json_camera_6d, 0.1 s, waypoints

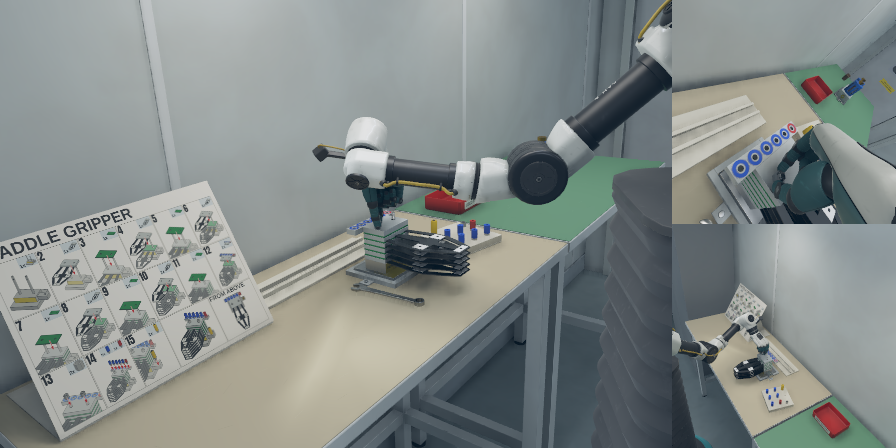R 90 -7 1270, 7 94 33, 31 -33 89, 2, tips 13 36 124, 16 60 125, 7 45 62, -10 43 56, -22 42 51. Base. Camera 1394, -7 -94 -33
{"arm": {"position": [0.090, -0.007, 1.270], "rotation": [-0.947, -0.039, 0.320, 0.314, -0.335, 0.888], "gripper": 0.002, "thumb": [0.013, 0.036, 0.124], "index": [0.016, 0.060, 0.125], "middle": [0.007, 0.045, 0.062], "ring": [-0.010, 0.043, 0.056], "little": [-0.022, 0.042, 0.051]}, "base": [0.000, 0.000, 0.000]}

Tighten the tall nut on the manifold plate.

{"arm": {"position": [0.090, -0.007, 1.271], "rotation": [-0.985, 0.119, -0.123, -0.154, -0.312, 0.938], "gripper": 0.007, "thumb": [0.013, 0.032, 0.124], "index": [0.016, 0.062, 0.125], "middle": [0.007, 0.045, 0.062], "ring": [-0.010, 0.042, 0.056], "little": [-0.021, 0.042, 0.051]}, "base": [0.000, 0.000, 0.000]}
